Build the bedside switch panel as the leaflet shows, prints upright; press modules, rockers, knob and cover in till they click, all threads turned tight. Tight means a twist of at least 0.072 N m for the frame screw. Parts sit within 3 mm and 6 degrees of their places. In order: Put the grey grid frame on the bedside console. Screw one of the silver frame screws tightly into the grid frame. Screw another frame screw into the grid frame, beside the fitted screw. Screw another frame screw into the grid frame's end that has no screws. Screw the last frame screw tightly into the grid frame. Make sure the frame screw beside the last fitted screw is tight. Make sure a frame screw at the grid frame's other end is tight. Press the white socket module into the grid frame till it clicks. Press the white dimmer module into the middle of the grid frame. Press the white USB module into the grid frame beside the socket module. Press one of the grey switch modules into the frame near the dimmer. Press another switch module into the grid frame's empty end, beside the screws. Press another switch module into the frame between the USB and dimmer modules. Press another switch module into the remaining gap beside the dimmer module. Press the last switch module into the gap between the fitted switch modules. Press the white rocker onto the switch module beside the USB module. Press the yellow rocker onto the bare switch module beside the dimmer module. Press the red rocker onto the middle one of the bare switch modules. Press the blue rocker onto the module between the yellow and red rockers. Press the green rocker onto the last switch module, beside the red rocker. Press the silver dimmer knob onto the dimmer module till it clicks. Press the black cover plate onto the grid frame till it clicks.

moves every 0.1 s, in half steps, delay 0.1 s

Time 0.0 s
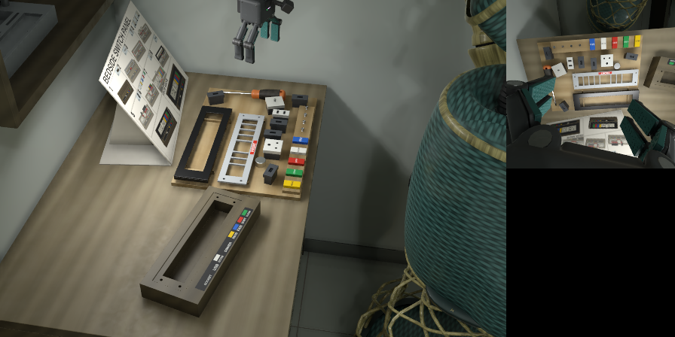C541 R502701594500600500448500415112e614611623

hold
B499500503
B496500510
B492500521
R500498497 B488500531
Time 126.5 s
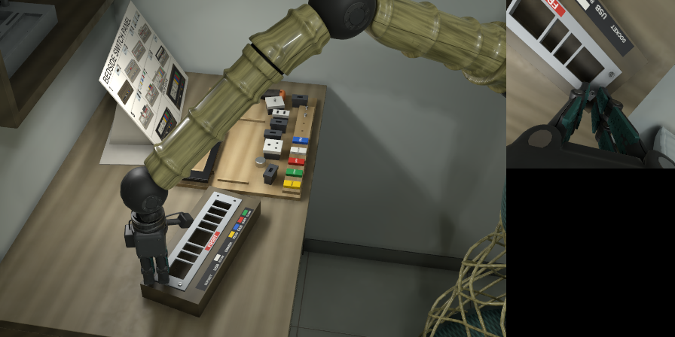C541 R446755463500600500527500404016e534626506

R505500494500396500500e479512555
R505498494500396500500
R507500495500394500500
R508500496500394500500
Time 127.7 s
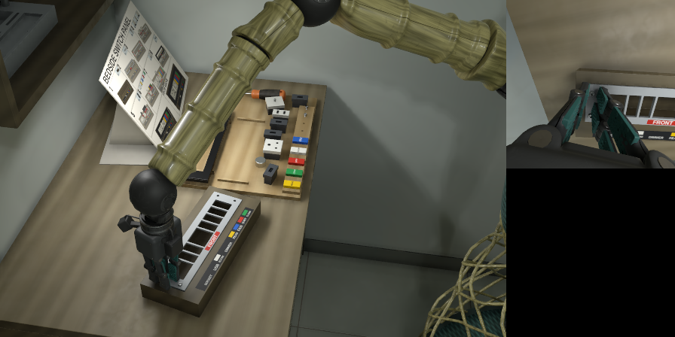C541 R450756462500600500553500585016e525637534

R503502500500468500500
hold
R500500500
hold
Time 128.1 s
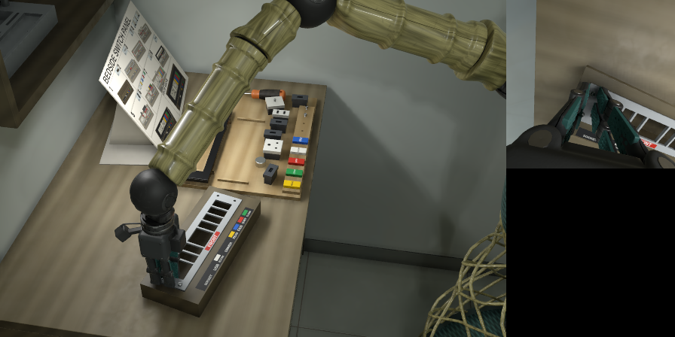C541 R451756462500600500528500596016e524639537

R500500500500500500484
hold
hold
hold
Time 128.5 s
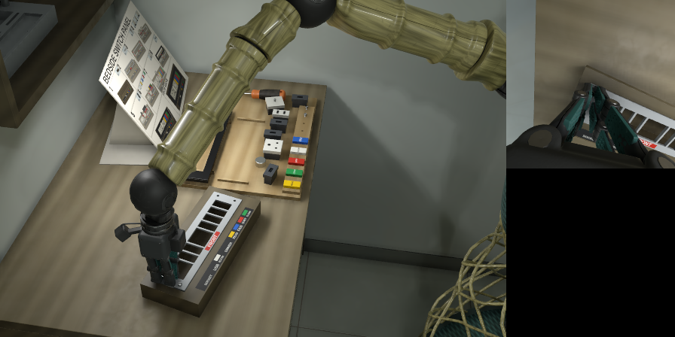C541 R451756463500600500528500596008e524639537

R500500500500508500500
R500502497500544500500
R498502493500584500500
R496504492500602500500e508482461
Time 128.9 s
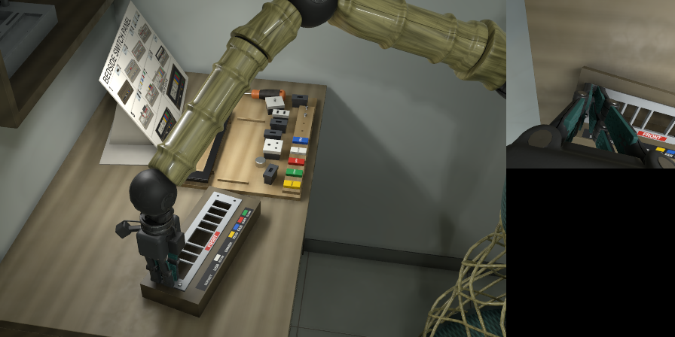C541 R450756462500600499549500587008e525638536

R495506493500606500500e509484459
R494506495500606500500e512482456
R492506497500604500500e512484453
R491506498500604500500e512486453
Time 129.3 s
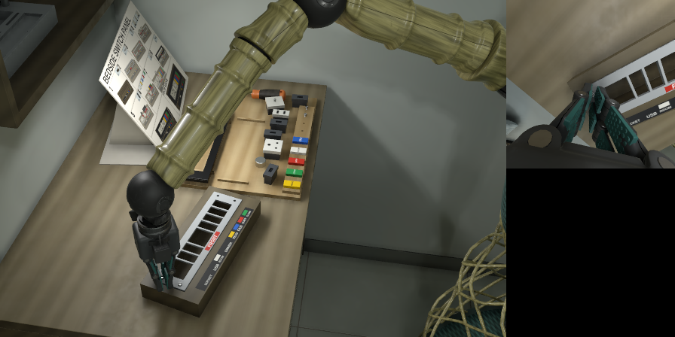C541 R449756461500600499597500525008e527634527

R493506499500606500500e513486451
R492506501500606500500
R493506502501604498500
R493506505503604500500
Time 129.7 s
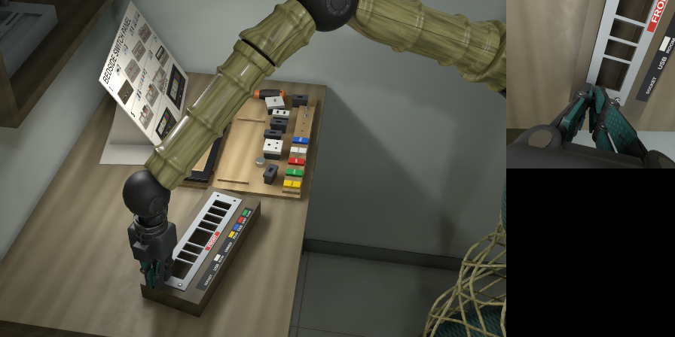C541 R447756461500600499585499447008e530630517

R495506506502604501500
R495506506502604501500
R497506508500606500500
R499506507500606500500
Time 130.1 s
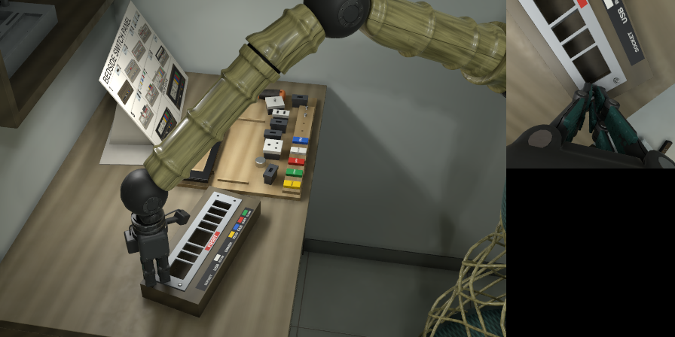C541 R446756463500600500522499402008e533628507

R501506508503604500500e519496454
R504506508503606500500
R507506508500606500500
R508506506500606500500
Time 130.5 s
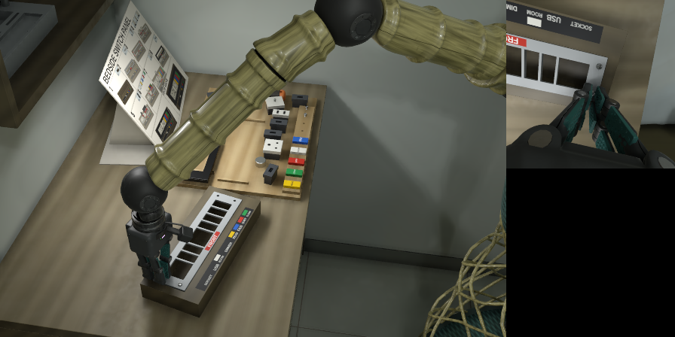C541 R446756465500600500445500417008e537626497

R509506505501606498500
R512506501501606498500
R510506500501600498500
R508506499501584498500
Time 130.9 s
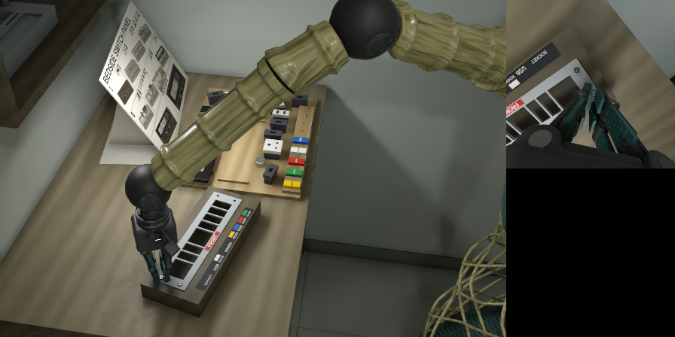C541 R448756466500600500402500482008e542626486

R505506497500560500500
R502506497500532500500
hold
hold
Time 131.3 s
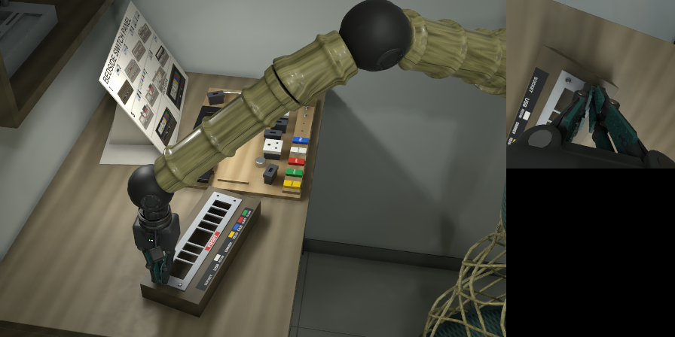C541 R449756466500600500402500520008e545627478

R500506500500500500510
hold
R501506498
hold
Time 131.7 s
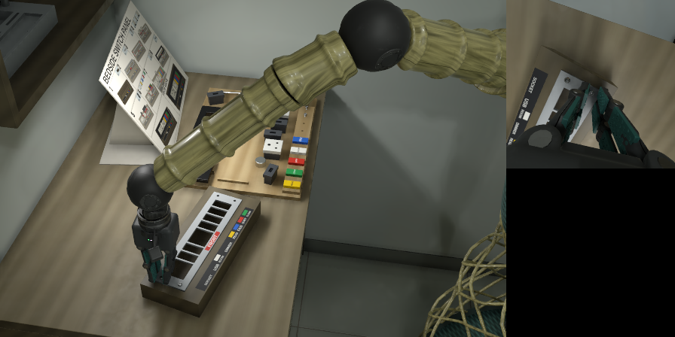C541 R449756466500600500402500520018e545627478

R502504497
R501492498
R504478501
R512466514500496500500
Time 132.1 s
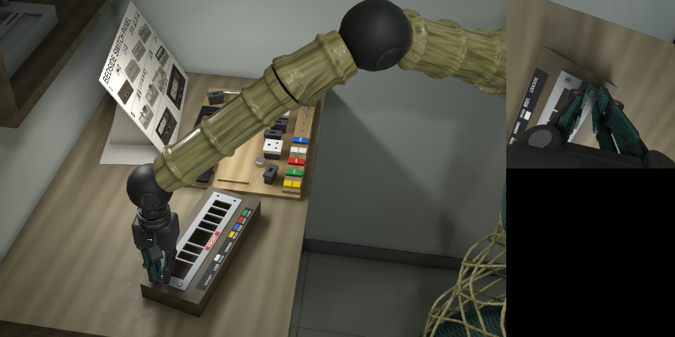C541 R449755466500600500402500520018e546627478

R521464532500492500500
R531476555500488500500
R542492576500484500500
R549498592500482500500
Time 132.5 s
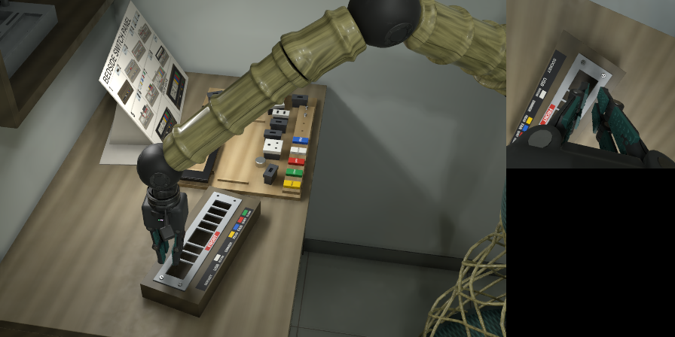C541 R456749477500600500401500511018e549615485

R556498603501480498500
R561500607501478498500
R561500607501478498500
R561500607501478498500
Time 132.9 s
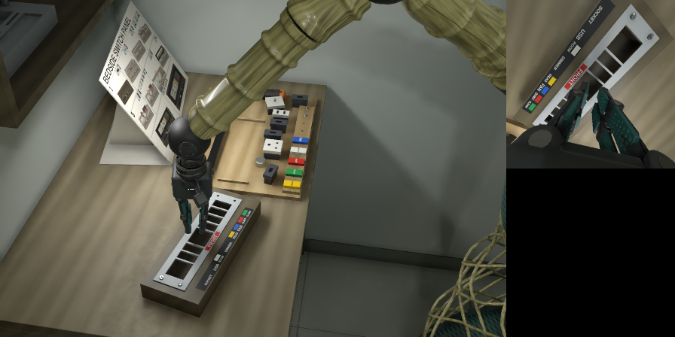C541 R467749498500600500400500497018e551606496

R561500607500478500500
R561500607500480500500
R561498607501480498500e512464588
R561498607501478498500e513468590
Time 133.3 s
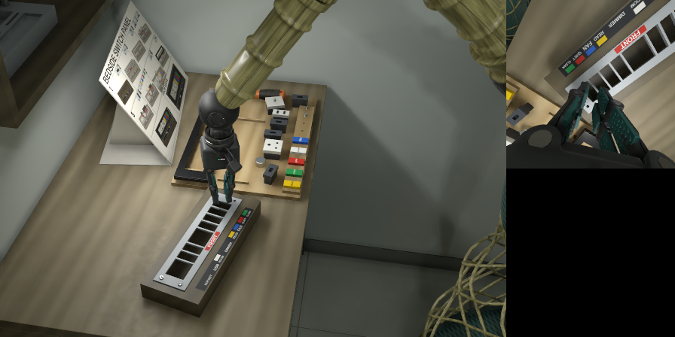C541 R483749524499600499402499479018e554594520

R561500607501478498500e515472588
R560500608503478500500e516476589
R560500608503480500500
R560500608501480498500
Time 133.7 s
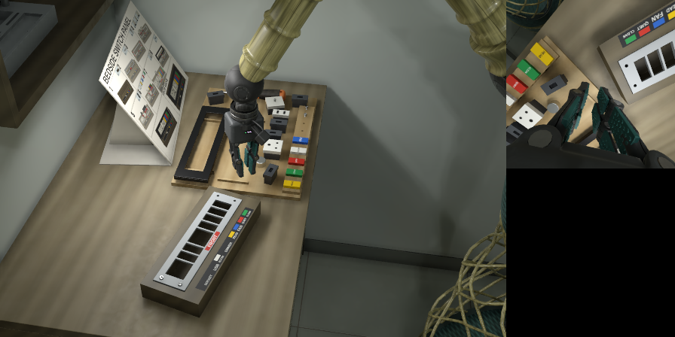C541 R496749547499600500407499463018e558588540

R560500608501478498500
R560500608501478498500
R561498607503478500500
R563498608503478500500
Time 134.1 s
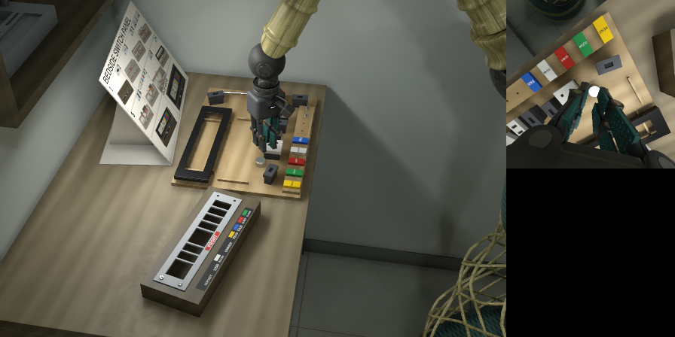C541 R508749568500600499414500450018e563585556

R561498607501480498500
R560500608501480498500
R559500610503480500500
R558498607503480500500e551498581
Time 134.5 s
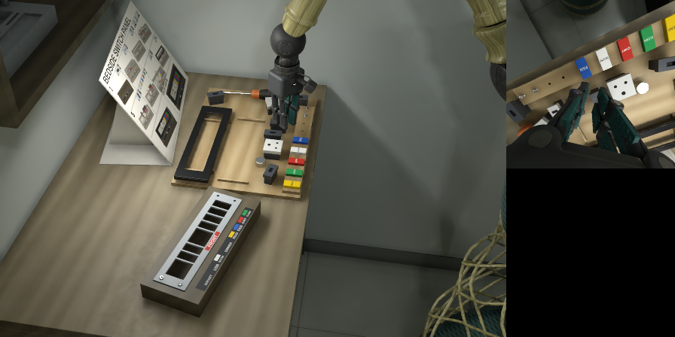C541 R522749592500600499423499436018e573584576

R554498599503480500500
R545498582503484500500
R533500564503488500500
R521508542503492500500
